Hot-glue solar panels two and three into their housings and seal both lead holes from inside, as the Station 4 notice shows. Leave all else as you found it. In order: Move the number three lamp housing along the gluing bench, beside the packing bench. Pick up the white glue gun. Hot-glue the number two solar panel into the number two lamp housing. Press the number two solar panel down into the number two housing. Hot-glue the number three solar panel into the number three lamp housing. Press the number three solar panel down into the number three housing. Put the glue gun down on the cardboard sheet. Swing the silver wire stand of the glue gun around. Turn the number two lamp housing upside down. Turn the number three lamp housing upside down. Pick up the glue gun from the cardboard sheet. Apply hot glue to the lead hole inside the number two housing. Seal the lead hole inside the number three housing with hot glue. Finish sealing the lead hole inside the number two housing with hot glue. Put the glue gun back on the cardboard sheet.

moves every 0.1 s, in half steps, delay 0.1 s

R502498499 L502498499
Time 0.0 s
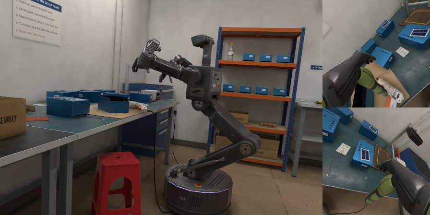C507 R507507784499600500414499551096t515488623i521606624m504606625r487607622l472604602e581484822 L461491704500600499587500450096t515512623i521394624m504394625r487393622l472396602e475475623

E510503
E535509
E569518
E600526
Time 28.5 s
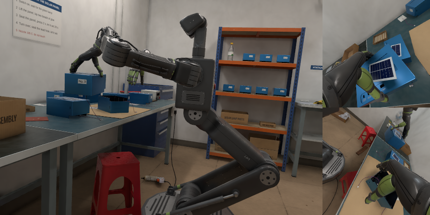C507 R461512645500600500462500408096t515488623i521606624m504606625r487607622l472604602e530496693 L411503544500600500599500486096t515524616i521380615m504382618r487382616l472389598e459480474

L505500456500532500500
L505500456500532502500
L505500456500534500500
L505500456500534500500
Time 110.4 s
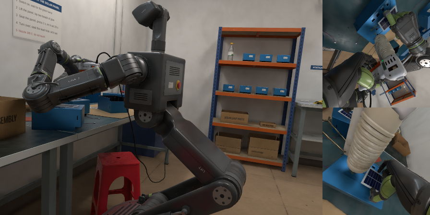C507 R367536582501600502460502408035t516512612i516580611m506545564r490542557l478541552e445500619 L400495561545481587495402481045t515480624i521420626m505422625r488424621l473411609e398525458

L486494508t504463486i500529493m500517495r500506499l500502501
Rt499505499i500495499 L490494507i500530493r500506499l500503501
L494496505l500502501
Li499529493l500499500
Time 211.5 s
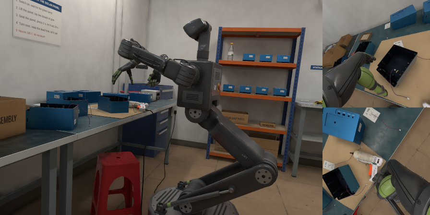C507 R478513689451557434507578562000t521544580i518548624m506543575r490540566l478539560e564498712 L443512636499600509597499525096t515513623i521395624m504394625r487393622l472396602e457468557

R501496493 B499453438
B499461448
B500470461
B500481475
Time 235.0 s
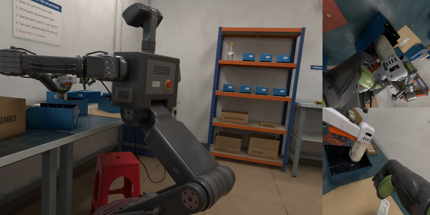C507 R385524615488599497403487480000t521544580i518548624m506543575r490540566l478539560e480508648 L375514568563480575483402488050t515486625i521421626m504422626r487422622l473426609e374497459

L502500509
L501504514
L501504512
hold
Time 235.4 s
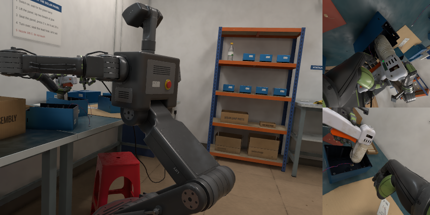C507 R385524615488599497403487480000t521544580i518548624m506543575r490540566l478539560e480508648 L374515570563480575483402488050t515486625i521421625m504421626r487422622l473426609e373497461

hold
hold
L508492497t500480497i499512499m500508498r501503499
L511490494t502465491i499520497m500512497r501505499l500501500
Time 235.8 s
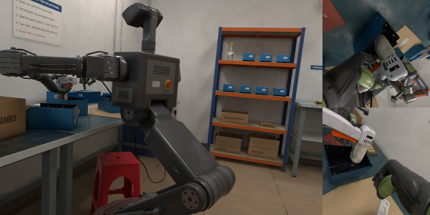C507 R385524615488599497403487480000t521544580i518548624m506543575r490540566l478539560e480508648 L374515570563479575483402488050t515486625i521421625m504421626r487422622l473426609e373497461

L511490494t503455484i499526494m500516495r501507499l500502500e502490493
L509492495t503457485i500527494
Li500530492m501517495r500506499l500502500
Lr500506499l500502500
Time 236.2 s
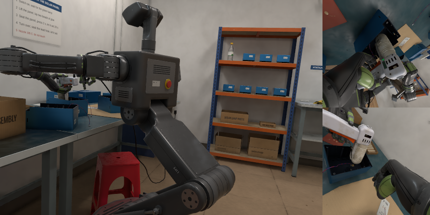C507 R386524615488599497403487480000t521544580i518548624m506543575r490540566l478539560e480507648 L376514569563480575483402488042t515479624i521420626m504423625r488426621l473428609e374496460

hold
hold
L501482502t503464487i499524494m500513496
L497464502t502472492i499520496m500510497r500503500l500499500
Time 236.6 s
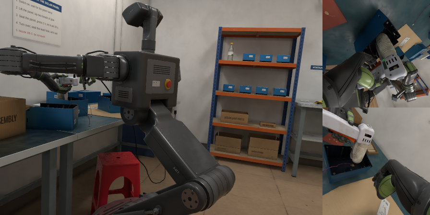C507 R385524615488599497403487480000t521544580i518548624m506543575r490540566l478539560e480507648 L376514569563480575483402488041t515480624i522422625m505425625r487428621l473429609e374496459

L495442504t502480495i499516498m499508498r500502500
L495424504t502484497i499513498m499507498r500502500
L498408504t502487498i500512499m500507499
L500400503t500487498i500511499m500506499r501502499
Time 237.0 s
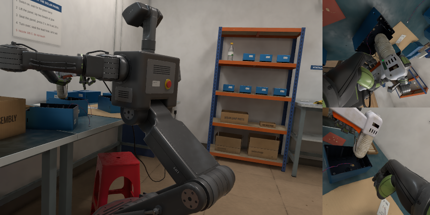C507 R385524615488599497403487480000t521544580i518548624m506543575r490540566l478539560e480507648 L375501569563480575483402488046t515483625i521421625m504423625r487426622l473428609e373493461

L500396503t499487498i500510499e496462518
L500400503t499487498i500509499r501502499e496466521
L500416503t499488498r500501500e494482522
L501438502t499489498i500508499m500506498
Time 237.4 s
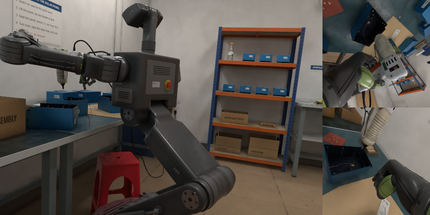C507 R386524615488599497403487480000t521544580i518548624m506543575r490540566l478539560e480508648 L374481570563480575484402488048t515485625i521421626m504423626r488424622l473428609e373486464

L501466502
hold
Lt501488499m500506499
hold
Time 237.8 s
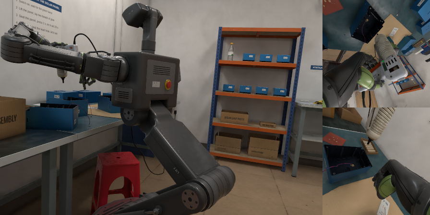C507 R385524615488599497403487480000t521544580i518548624m506543575r490540566l478539560e480508648 L374475570563480575484402488049t514486624i521421625m504422625r487423622l473428609e372484466

hold
Lt501489499i499507500
hold
hold
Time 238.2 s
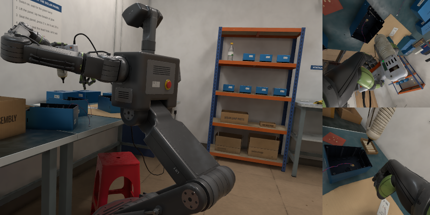C507 R385524615488599497403487480000t521544580i518548624m506543575r490540566l478539560e480508648 L374475570563480575484402488049t515486625i521421626m504422625r487423622l473428609e372484466

Lt500489499
hold
hold
hold
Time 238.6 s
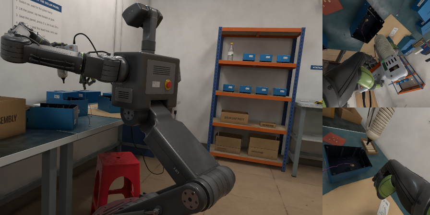C507 R385524615488599497403487480000t521544580i518548624m506543575r490540566l478539560e480508648 L374475570563480575484402488050t515486625i521421626m504422625r487423622l473428609e372484466

hold
hold
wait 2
B499499506
B496498517
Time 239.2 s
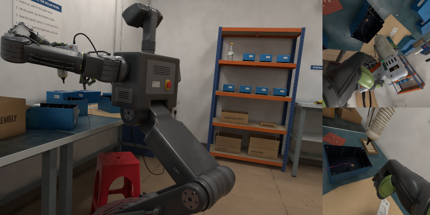C507 R385524615488599497403487480000t521544580i518548624m506543575r490540566l478539560e480508648 L374475570563480575484402488050t515486625i521421626m504422625r487423622l473428609e372484466

B492496530
B489494542
B486493553
L504496499 B484491562
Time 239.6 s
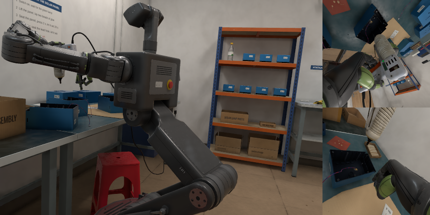C507 R382524606488599496405487473000t521544580i518548624m506543575r490540566l478539560e474508646 L374475560557480580485402487050t515486625i521421626m504422625r487423622l473428609e381484456

B483490568
B482489574
Lt499489499i500507499 B481489576
L503496501501500497500 B481489578
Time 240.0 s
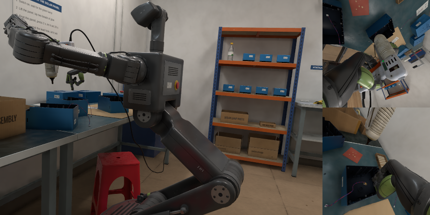C507 R377524582489599494412487454000t521544580i518548624m506543575r490540566l478539560e459508640 L378475536540480590488402484050t515486625i521421626m504422625r487423622l473428609e405484435

L504496501 B482489576
B482490572
B483490566
B486492557
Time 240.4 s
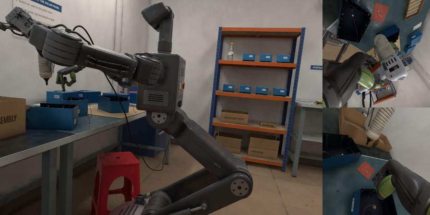C507 R377524555491599492425488435000t521544580i518548624m506543575r490540566l478539560e443508629 L388475510518479596491402481050t515486625i521421626m504422625r487423622l473428609e437484418

B488493548
B491495536
B494497524
B497499511
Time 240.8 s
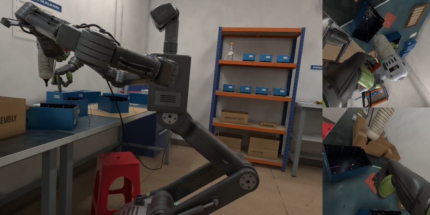C507 R380524537492599490435488425000t521544580i518548624m506543575r490540566l478539560e435508621 L398475494503479598494402480050t515486625i521421626m504422625r487423622l473428609e460484411

hold
hold
hold
hold
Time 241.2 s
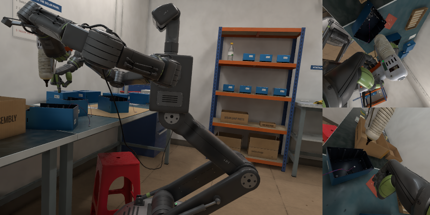C507 R380524535492599490436487424000t521544580i518548624m506543575r490540566l478539560e434508620 L399475493502479598494402480050t515486625i521421626m504422625r487423622l473428609e463484410

hold
R488498506 L494518508500506500500
R478498508 L484542512498510500500e472528516
R482498506 L482562512498510500500
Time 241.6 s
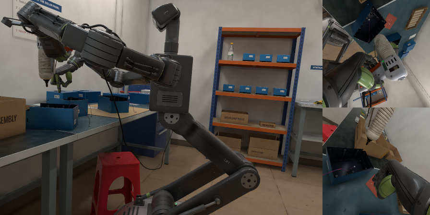C507 R380524535492599490436487424000t521544580i518548624m506543575r490540566l478539560e434508619 L399477493503480598494402480050t515486625i521421626m504422625r487423622l473428609e462485411

L490570508500508502500
L500572504
L504568502
L504568502
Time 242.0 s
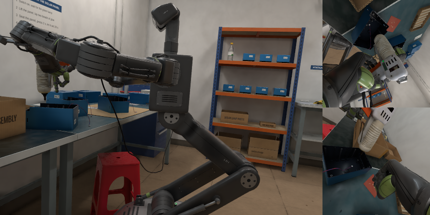C507 R377524536492599490436487424000t521544580i518548624m506543575r490540566l478539560e433507619 L396492494509480598493402481050t515486625i521421626m504422625r487423622l473428609e459492412

L502566502
L502560502
L502548502e500512500
L504526502
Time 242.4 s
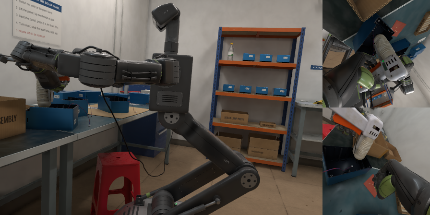C507 R377524536492599490436487424000t521544580i518548624m506543575r490540566l478539560e433507619 L396506494509480598493402481050t515486625i521421626m504422625r487423622l473428609e460498411

hold
hold
L502496502
hold
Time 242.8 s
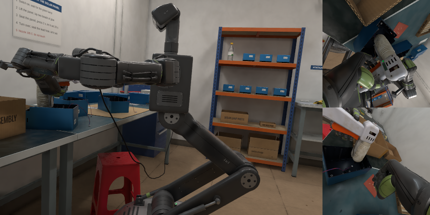C507 R377524536492599490436487424000t521544580i518548624m506543575r490540566l478539560e433507619 L396510494509480598493402481050t515486625i521421626m504422625r487423622l473428609e461499411

hold
hold
hold
hold
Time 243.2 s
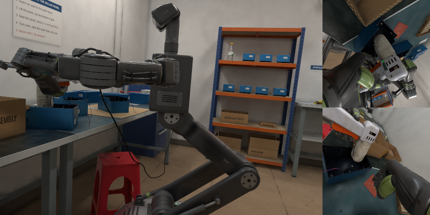C507 R377524536492599490436487424000t521544580i518548624m506543575r490540566l478539560e433507619 L396510494509480598493402481050t515486625i521421626m504422625r487423622l473428609e461499411

hold
L504504502
L506512504
L506514504
